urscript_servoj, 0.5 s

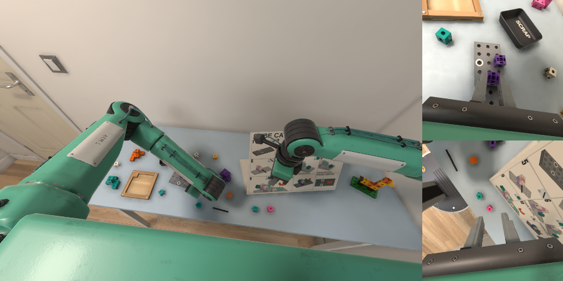R joints 74 50 -82 136 80 -94 14, 392 -178 1004, 0 1 -100, 94 -34 0, 32. L joints 77 13 -128 112 51 -105 3, 432 149 815, 39 60 -70, 90 -41 15, 19. Torso joints 700. Base. Head 6 50. Camera 132 7 1487, 64 7 -77, 11 -99 0
servoj([1.2980, 0.8748, -1.4324, 2.3707, 1.3906, -1.6396, 0.2502]) # right
rq_move(181) # right
servoj([1.3384, 0.2184, -2.2316, 1.9508, 0.8844, -1.8289, 0.0483]) # left
rq_move(210) # left
set_torso([0.700])
set_base([0.000, 0.000, 0.0000])
set_head([0.1098, 0.8729])

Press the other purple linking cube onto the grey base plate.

servoj([1.2976, 0.8747, -1.4329, 2.3723, 1.3891, -1.6396, 0.2518]) # right
servoj([1.3593, 0.2060, -2.2067, 1.9003, 1.0181, -1.8117, -0.0825]) # left
rq_move(255) # left
set_base([0.000, 0.000, -0.0001])
